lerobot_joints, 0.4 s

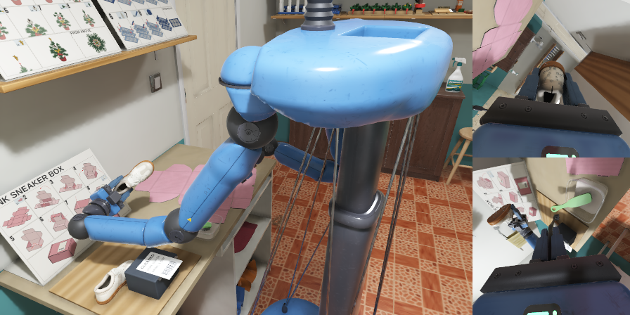R joints -33 -25 143 15 -64 -88, 349 24 193, 54 64 -55, -58 -20 -79, 9. L joints 24 27 62 92 -95 -149, 621 212 202, 32 -95 4, 49 20 85, 45. Torso joints 677. Base. Camera -282 793 807, 51 -73 -46, -83 -56 -3
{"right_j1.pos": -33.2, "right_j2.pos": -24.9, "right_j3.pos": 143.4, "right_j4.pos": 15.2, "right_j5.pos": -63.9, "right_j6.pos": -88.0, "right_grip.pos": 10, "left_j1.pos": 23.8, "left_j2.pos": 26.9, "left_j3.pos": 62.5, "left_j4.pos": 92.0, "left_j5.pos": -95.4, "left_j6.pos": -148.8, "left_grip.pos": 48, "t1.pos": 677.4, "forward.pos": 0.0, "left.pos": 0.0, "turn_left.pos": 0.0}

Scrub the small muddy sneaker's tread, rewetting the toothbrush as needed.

{"right_j1.pos": -38.5, "right_j2.pos": -32.9, "right_j3.pos": 138.8, "right_j4.pos": 14.8, "right_j5.pos": -52.9, "right_j6.pos": -110.6, "right_grip.pos": 0, "left_j1.pos": 23.8, "left_j2.pos": 26.9, "left_j3.pos": 62.4, "left_j4.pos": 92.0, "left_j5.pos": -95.3, "left_j6.pos": -148.7, "left_grip.pos": 38, "t1.pos": 677.4, "forward.pos": 0.0, "left.pos": 0.2, "turn_left.pos": 0.0}
